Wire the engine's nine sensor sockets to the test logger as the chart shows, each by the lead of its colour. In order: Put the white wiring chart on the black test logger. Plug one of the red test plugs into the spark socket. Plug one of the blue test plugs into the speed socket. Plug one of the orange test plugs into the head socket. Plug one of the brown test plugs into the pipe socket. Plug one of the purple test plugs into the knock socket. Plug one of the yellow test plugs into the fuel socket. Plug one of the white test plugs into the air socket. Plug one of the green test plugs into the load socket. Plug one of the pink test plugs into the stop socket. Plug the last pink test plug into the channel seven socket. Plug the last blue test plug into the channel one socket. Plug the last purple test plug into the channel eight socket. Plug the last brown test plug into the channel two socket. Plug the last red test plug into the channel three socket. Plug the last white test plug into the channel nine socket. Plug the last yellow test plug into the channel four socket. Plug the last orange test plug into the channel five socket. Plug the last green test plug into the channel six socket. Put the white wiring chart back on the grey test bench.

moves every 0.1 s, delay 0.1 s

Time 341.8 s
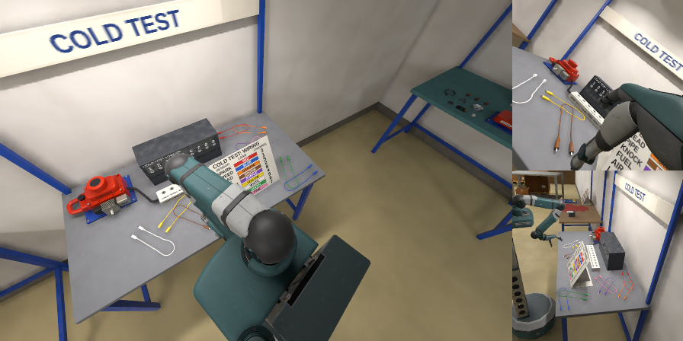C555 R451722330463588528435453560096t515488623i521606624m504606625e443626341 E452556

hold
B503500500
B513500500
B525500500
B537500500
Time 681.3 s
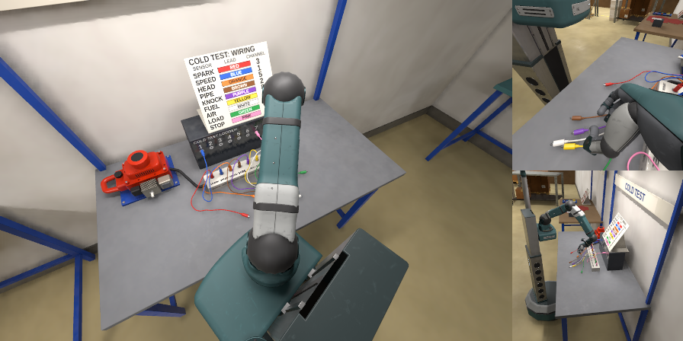C553 R528680381549582470424523439013t517527607i517567608m507543574e516566357 E454554

R515532488496485518500
R510533492498490513500
R504530496499495507500
R501523499
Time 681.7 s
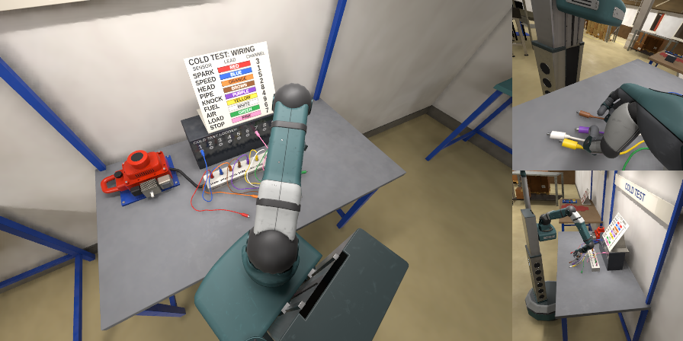C553 R534694376534590473435502424013t517527607i517567608m507543574e523576361 E454554

R499513500
hold
hold
hold
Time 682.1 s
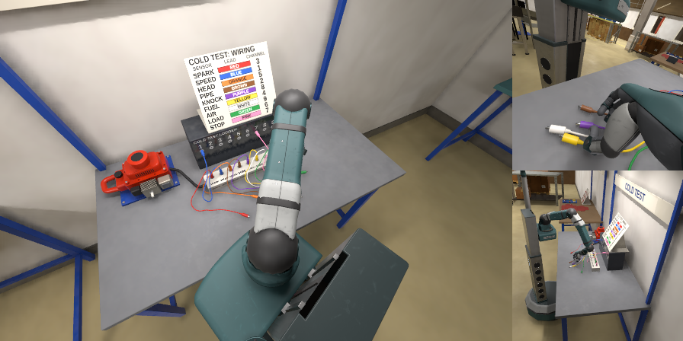C553 R534699376534590473435501424013t517527607i517567608m507543574e523581363 E454554

hold
R500506496
R500514492
R499520490
R499522491
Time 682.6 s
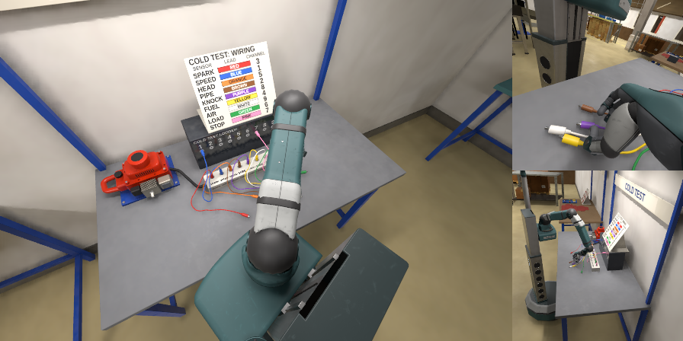C553 R534702375533590473435502424013t517527607i517567608m507543574e524582364 E454554

R499520494
R500516498
R500509500
R500503500
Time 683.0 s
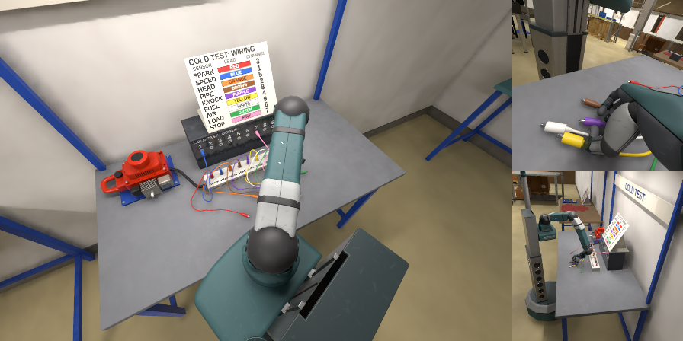C553 R534710372533590473435501424013t517527606i517567608m507543574e524588366 E454554

hold
hold
Rt499501501i500499500
Rt500505500i501495500
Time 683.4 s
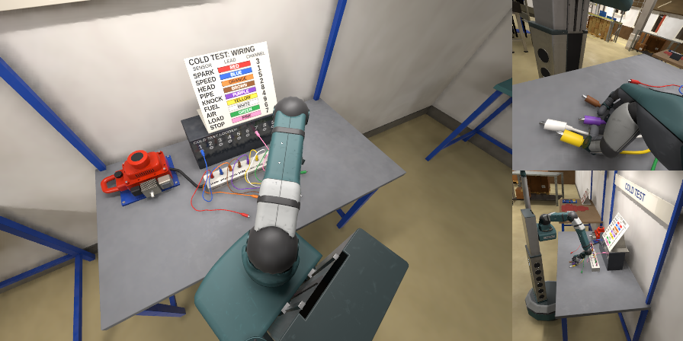C553 R533711372534590474435502424013t518527606i517567608m507543574e524588366 E454554

hold
Rt499503500i500495500
Rt499498500i500495500
Ri500495500
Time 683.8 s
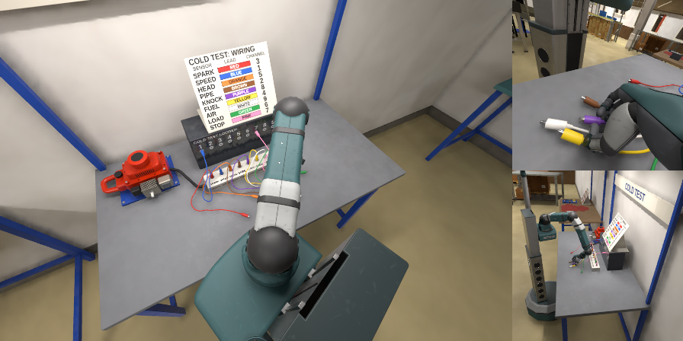C553 R533711372534590474435502424008t518530606i518562608m507543574e524588366 E454554

Ri501495500
Rt499498501i501495500
Ri501495500
Ri500499500
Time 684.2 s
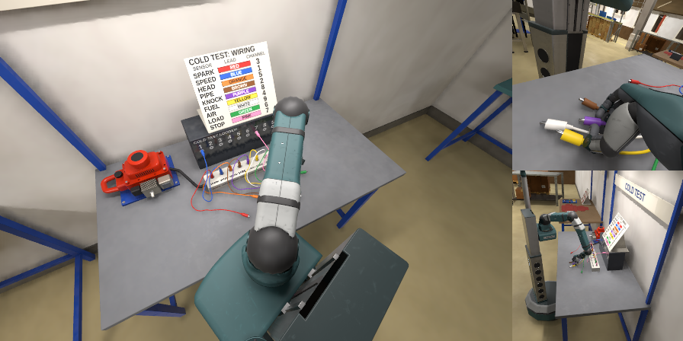C553 R533711372534590474435502424007t518529605i519557608m507543574e524588366 E454554

Rt500506499i501494496m500500499
Rt500513496i502489492m500500497
Rt501517493i503485490
Rt501517493i503485491m500500497
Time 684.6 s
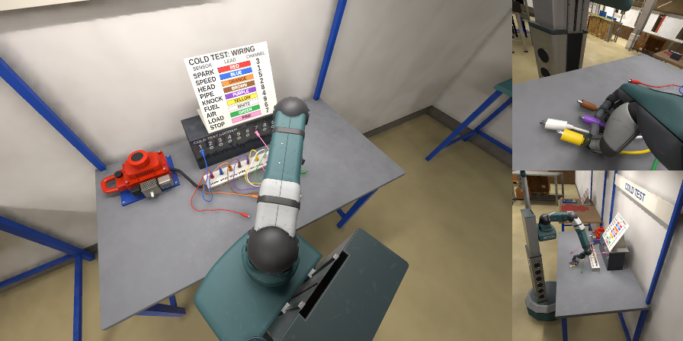C553 R533711372534590474435502424003t519530606i519555607m507543573e524588366 E454554

Rt501516492i503483490m500500497
Rt501516491m500500497
R500501500t500516491i504482489m500500497
R500499499
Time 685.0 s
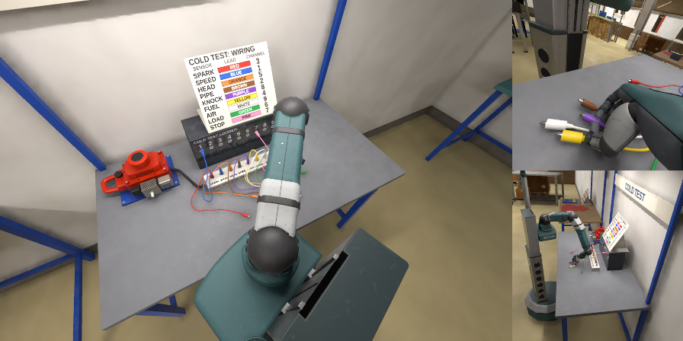C553 R534710372533590473435502424002t519533607i519555609m507543569e524588366 E454554

R500497499t500517490i504481488m500500497
R501493500
R500489500t501518489i505481486m500500497
R500487500
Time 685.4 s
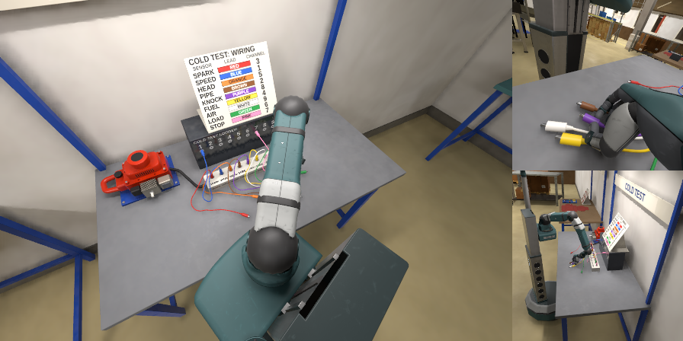C553 R534709372533590473435502424001t519533607i519555609m507543566e524586365 E454554

R500486500
R500489500m500501499
hold
hold
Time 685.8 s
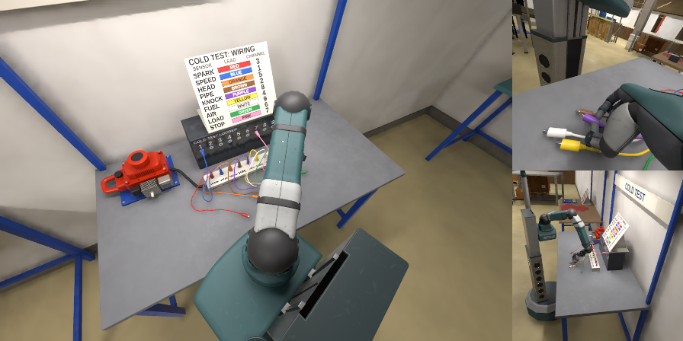C553 R534704372533591474435502424001t519533607i518555609m507544564e524582364 E454554

R500501500
R500506500
R500512500
R500514500
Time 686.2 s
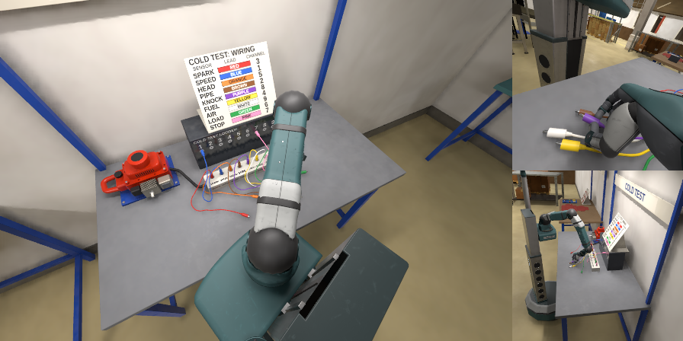C553 R534704372533590473435502424002t519533607i518555609m507544563e524583364 E454554

R500513500
R500510500
R500507500
R500504500
